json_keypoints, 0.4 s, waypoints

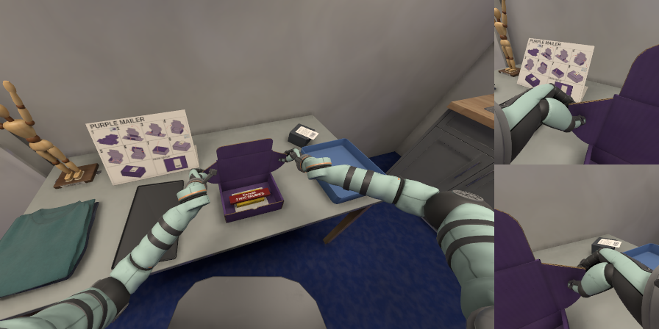R 595 -143 176, 33 69 -65, 90 -43 0, 0, tips 11 34 103, 17 44 104, 4 48 106. L 512 152 175, 65 -41 -64, -54 -84 0, 0, tips 11 -34 104, 16 -43 105, 3 -48 106. Base. Head 0 45. Camera 100 -1 685, 67 0 -74, 0 -100 0
{"right": {"points": [555.3, -225.4, 254.2, 585.5, -138.8, 176.2, 603.6, -147.4, 176.2], "thumb": [10.9, 34.3, 102.9], "index": [17.2, 43.5, 104.0], "middle": [3.8, 48.1, 105.5]}, "left": {"points": [435.0, 201.4, 252.8, 507.1, 143.8, 175.4, 517.8, 160.6, 175.5], "thumb": [11.0, -33.5, 103.6], "index": [16.5, -42.9, 104.9], "middle": [2.9, -47.5, 105.7]}, "base": [0.0, 0.0, 0.000], "head": [0.001, 0.785]}

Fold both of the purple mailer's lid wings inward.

{"right": {"points": [519.3, -204.6, 253.7, 566.1, -125.0, 176.3, 582.1, -137.0, 176.3], "thumb": [15.6, 44.6, 98.8], "index": [16.8, 36.0, 100.5], "middle": [3.9, 39.4, 101.6]}, "left": {"points": [414.6, 164.1, 252.6, 496.9, 121.6, 175.6, 504.1, 140.3, 175.6], "thumb": [15.0, -45.8, 98.6], "index": [16.5, -33.2, 100.7], "middle": [3.6, -39.2, 101.7]}, "base": [0.2, 0.2, 0.000], "head": [-0.001, 0.787]}
